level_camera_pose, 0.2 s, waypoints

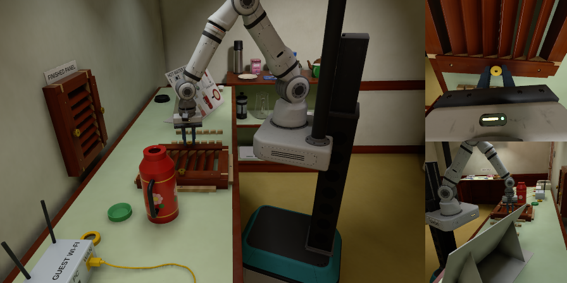R -113 533 1075, 0 100 0, -100 0 -10, 25. Base. Camera 1401, -1 44 90, 100 3 0
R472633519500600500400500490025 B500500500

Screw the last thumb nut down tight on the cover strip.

R472633519500600500408500539000
